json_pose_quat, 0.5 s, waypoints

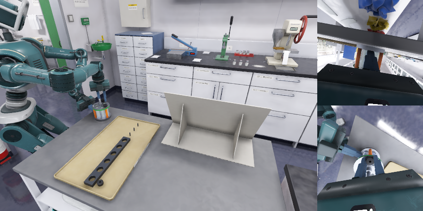R 425 -176 101, 0 0 -100, 100 -8 0, 21. L 376 -175 25, 53 -75 -39, 82 57 1, 0. Base. Camera 387 -1202 592, 33 81 -49, 92 -38 -2
{"right": {"position": [0.425, -0.176, 0.101], "rotation": [0.000, 0.736, 0.677, -0.001], "gripper": 0.021}, "left": {"position": [0.376, -0.175, 0.025], "rotation": [0.492, 0.388, 0.738, -0.253], "gripper": 0.000}, "base": [0.000, 0.000, 0.000]}

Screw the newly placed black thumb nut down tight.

{"right": {"position": [0.427, -0.177, 0.100], "rotation": [0.001, 0.689, 0.724, -0.001], "gripper": 0.036}, "left": {"position": [0.375, -0.174, 0.013], "rotation": [0.477, 0.391, 0.747, -0.248]}}
